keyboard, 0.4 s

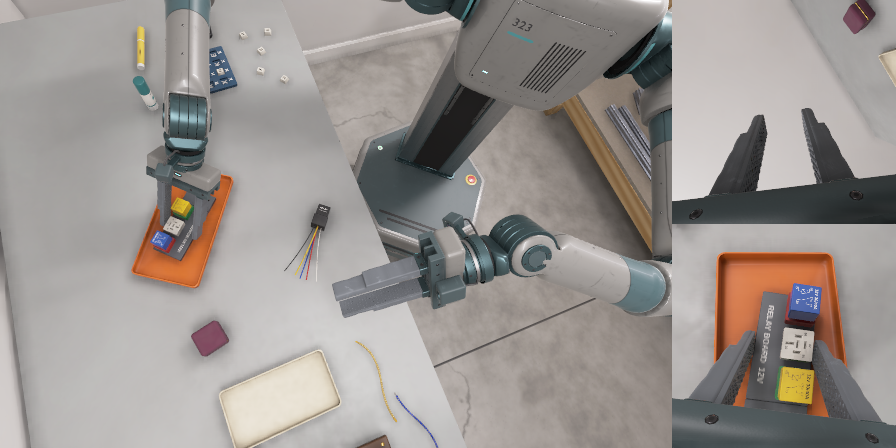R -250 828 259, -20 85 -49, -92 0 38, 63. L 70 558 73, -94 21 -28, 30 88 -36, 40. Camera 1701, 9 95 31, 100 -10 0

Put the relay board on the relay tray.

R> a1 r2 z15 L> a1
